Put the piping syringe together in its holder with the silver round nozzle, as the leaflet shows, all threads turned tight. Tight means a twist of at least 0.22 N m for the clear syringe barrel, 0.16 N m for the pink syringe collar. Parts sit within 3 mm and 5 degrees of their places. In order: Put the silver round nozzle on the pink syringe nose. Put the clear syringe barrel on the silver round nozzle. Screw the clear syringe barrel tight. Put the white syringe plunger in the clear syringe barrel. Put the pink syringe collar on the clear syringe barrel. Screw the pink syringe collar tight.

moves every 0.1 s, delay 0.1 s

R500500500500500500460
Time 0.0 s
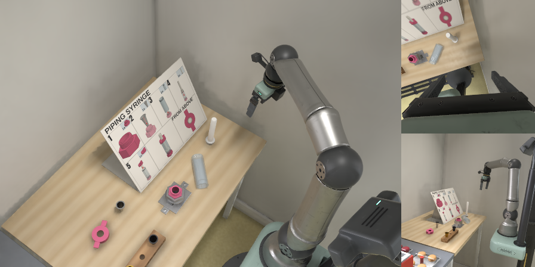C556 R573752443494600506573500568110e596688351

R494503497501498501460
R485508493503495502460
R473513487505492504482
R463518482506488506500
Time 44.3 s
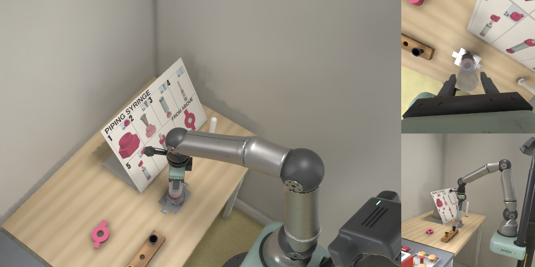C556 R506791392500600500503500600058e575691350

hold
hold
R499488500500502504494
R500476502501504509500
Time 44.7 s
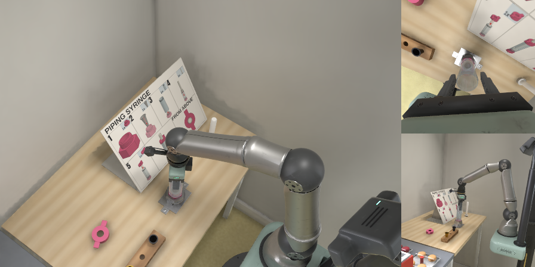C556 R506789392498600500504500600052e577690350

R507471511502506515500
R515474523502508520500
R526487534503508521500
R533502541504508519500
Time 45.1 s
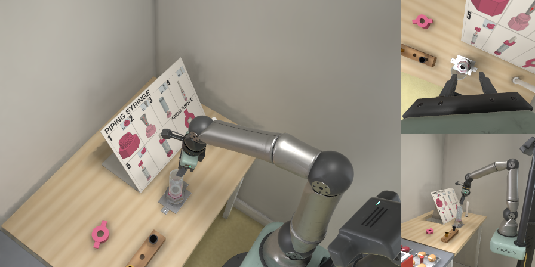C556 R512779402471596504515500599052e594688346

R535508545504508517500
R537508546504507517500
R537508546505507517500
R537508545506508517500
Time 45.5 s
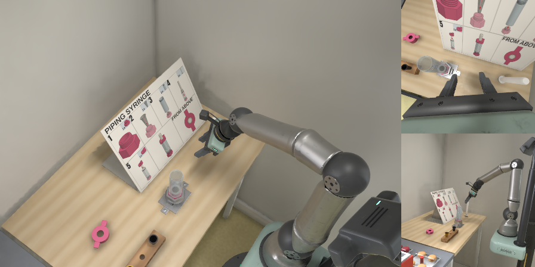C556 R528782423447584514526501596052e598688347

R536507544506508517500
R535506544506507516500
R531505539507506514500e472505526
R526504532506505511500
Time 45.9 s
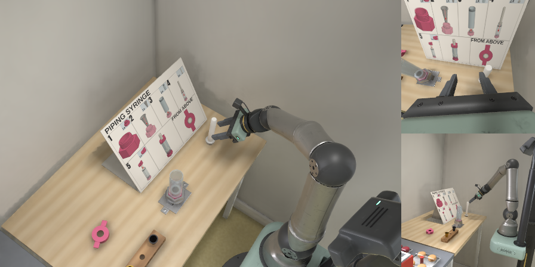C556 R543785442431567527537501593052e589689356

R517502522505503508500
R511502515503503505500
R505501506
R501500502
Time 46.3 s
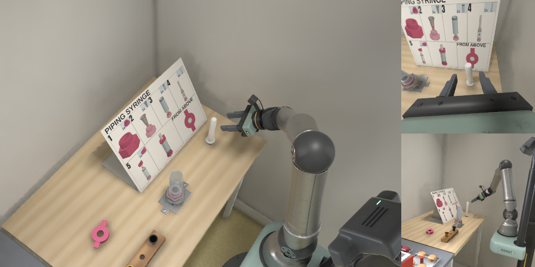C556 R548786449427560532541500591052e583691363

hold
hold
hold
R493506503
R485513507
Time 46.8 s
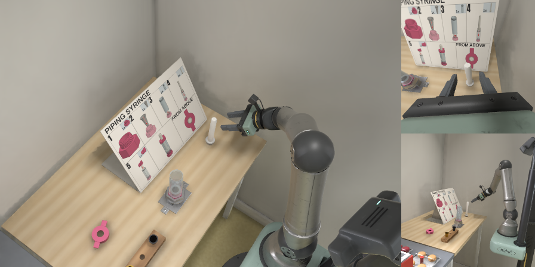C556 R548786450427560532541500591052e582692364

R479518510
R479518511
R483514509501500501500
R488510506
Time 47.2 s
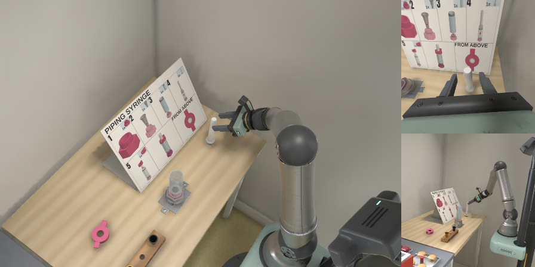C556 R538794454427560532540500591052e572696371

R493505503500500500500
hold
R500500500
hold
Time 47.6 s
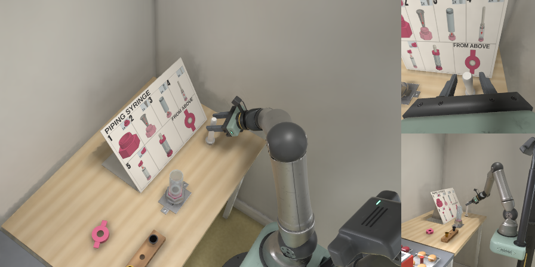C556 R536796455427560532540500591052e571697372

hold
hold
R500500500500500500463
hold
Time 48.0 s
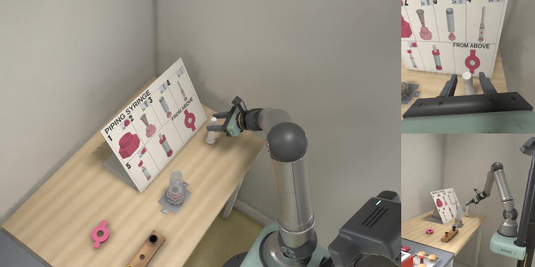C556 R536796455427560532540500591034e571697372

hold
hold
R500494499500498500500
R499485498500496500494
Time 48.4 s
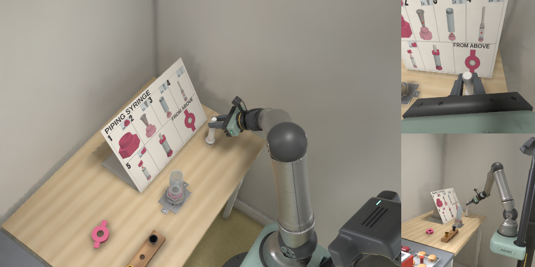C556 R536795454426560531539500592021e571697372

R496474493500493500500
R490465483500489500500
R485463473500488500500
R479466464500489500500
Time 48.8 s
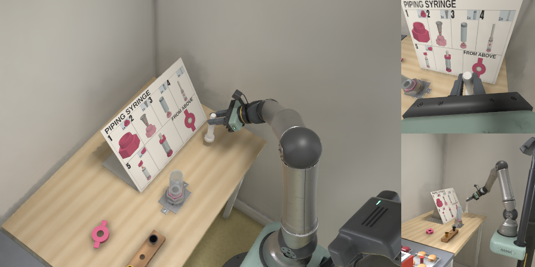C556 R532781447423560521526500597021e580692363

R476470459500489500500
R475472457500490500500
R475472457499490500500
R476472457499490500500
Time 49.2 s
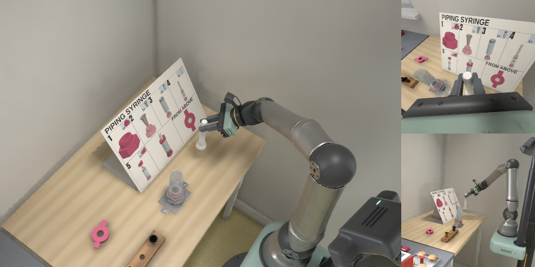C556 R522768428421560508510500599021e596688350

R475472458500490501500
R475471457500490501500
R476472457500490500500
R477472458500491500500
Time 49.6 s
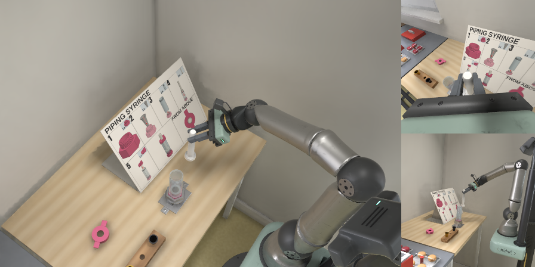C556 R512755408420560496495500600021e609688342

R477476461500491500500
R480482465500491500500
R486492474499491500500
R493504485499492501500
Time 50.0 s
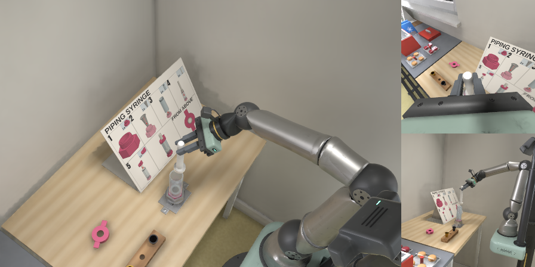C556 R504748393422560486482500598021e613689341

R496509494500495501500
hold
R500501500500499500500
hold
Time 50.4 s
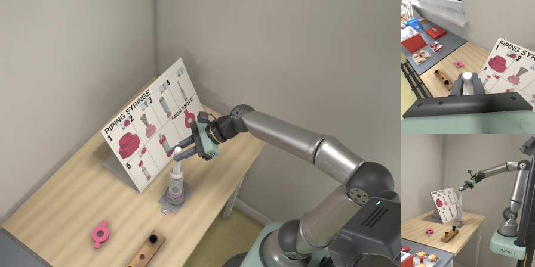C556 R503750391422560482477500597021e611688342

hold
hold
R500505500
R500511500
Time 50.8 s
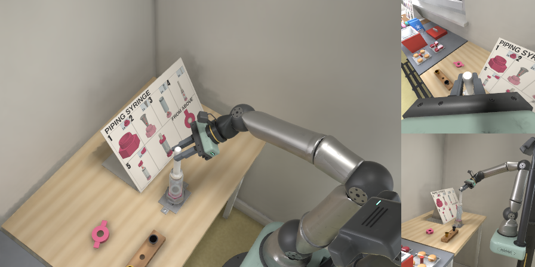C556 R503751391422560481477500597021e610688342

R500517500
R500522500
R500530500
R500538500
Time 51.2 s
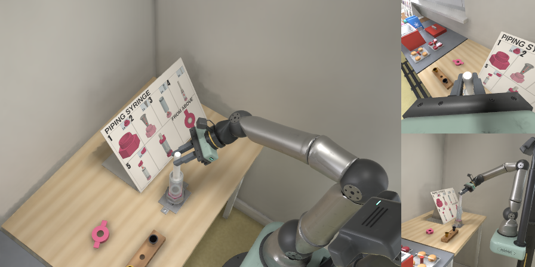C556 R503761391422560481477500597021e606688344

R500539500
R501535500
R501527500
R500518500
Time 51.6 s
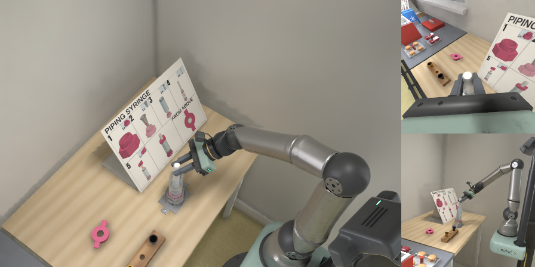C556 R503776391422560481477500597021e597688347

R500509500
hold
hold
hold
R500500500500500499525
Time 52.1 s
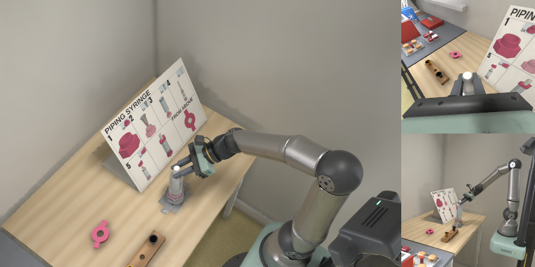C556 R503779391422560481477500597021e595688348

hold
R500500500500500500500
hold
hold
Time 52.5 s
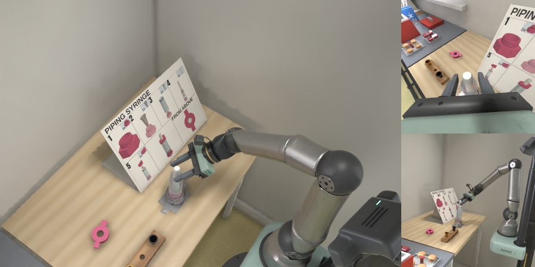C556 R503779391422560481477500597046e595688348

hold
R505490500500498498534
R507480499501495497500
R494476492502492495500
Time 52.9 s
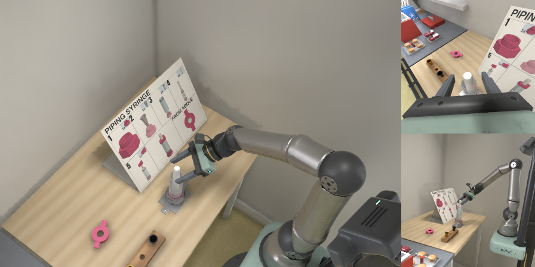C556 R505774391424562479474500596080e599688347

R476479483502490493500
R461488477502490493500
R452497474501492495500
R448501474501493496500
